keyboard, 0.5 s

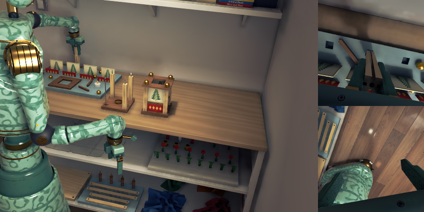R -145 904 1128, 0 100 0, 46 0 -89, 110. L -512 703 2034, 4 99 14, 97 -1 -26, 22. Base. Camera 1625, 3 47 88, 100 -6 0

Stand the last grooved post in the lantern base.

L> d27 r83 s52 e15 x22
